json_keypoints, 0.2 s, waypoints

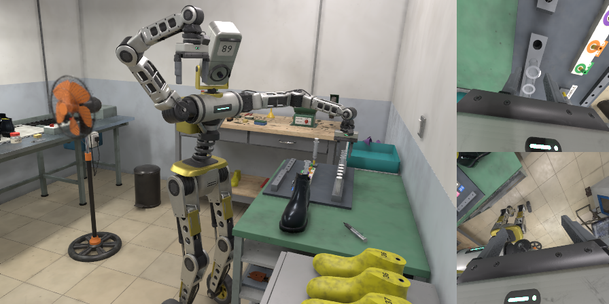R 251 -316 516, 0 0 -100, 0 -100 0, 110. L 485 504 133, 0 0 -100, -93 -37 0, 46. Base. Camera 1168 -1156 624, -63 72 -28, 74 67 4
{"right": {"points": [251.3, -316.0, 636.5, 251.4, -250.8, 516.5, 251.4, -380.8, 516.4]}, "left": {"points": [485.1, 503.8, 253.3, 454.9, 492.0, 133.2, 516.0, 516.0, 133.4]}, "base": [0.0, 0.0, 0.000]}

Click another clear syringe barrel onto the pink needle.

{"left": {"points": [485.1, 503.8, 245.3, 454.9, 492.0, 125.2, 516.0, 516.0, 125.4]}}
